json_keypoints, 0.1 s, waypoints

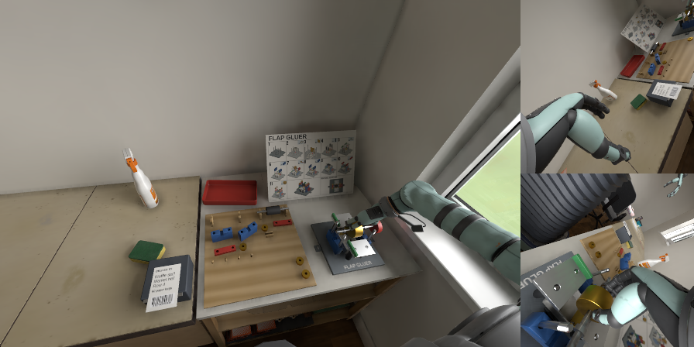R 352 -502 831, 25 -6 -97, 19 98 -1, 24, tips 12 19 104, 17 56 105, 3 57 105. L 358 378 1120, 0 0 -100, -87 50 0, 64, tips 13 -1 104, 17 -78 106, 3 -77 105. Base. Head -22 36. Camera 127 -34 1399, 69 -30 -66, -37 -93 4
{"right": {"points": [321.9, -494.8, 946.4, 348.0, -524.0, 830.8, 356.4, -480.4, 830.2], "thumb": [11.7, 19.5, 104.0], "index": [17.1, 56.3, 105.1], "middle": [2.7, 56.7, 105.0]}, "left": {"points": [358.1, 377.8, 1239.6, 321.8, 399.0, 1119.6, 394.6, 357.3, 1119.6], "thumb": [12.8, -1.3, 104.5], "index": [17.4, -78.1, 105.6], "middle": [3.0, -77.4, 104.9]}, "base": [0.0, 0.0, 0.000], "head": [-0.383, 0.627]}

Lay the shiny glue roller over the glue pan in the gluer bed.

{"right": {"points": [321.4, -488.9, 942.9, 348.2, -515.0, 827.9, 353.9, -485.6, 826.5], "thumb": [12.0, 43.7, 95.4], "index": [17.2, 42.1, 100.2], "middle": [3.3, 49.7, 102.1]}, "left": {"points": [357.7, 378.8, 1239.2, 322.1, 399.9, 1119.1, 394.4, 358.5, 1119.3], "thumb": [12.9, -1.2, 104.5], "middle": [3.0, -77.4, 104.8]}, "base": [-0.3, 0.0, 0.001], "head": [-0.381, 0.628]}
